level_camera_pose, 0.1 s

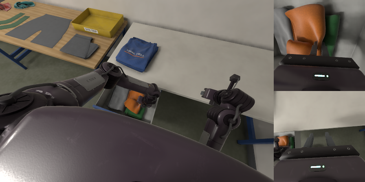R 384 509 247, 18 84 52, 94 0 -34, 40. L 33 811 313, -25 94 24, 89 31 -33, 13. Base. Head 20 62. Camera 1498, 0 88 47, 100 0 0
R596627312518584552594500466040 L508703328475594524589531467013 B500500500 E500500

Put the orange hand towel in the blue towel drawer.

L509702328480595522590527467041
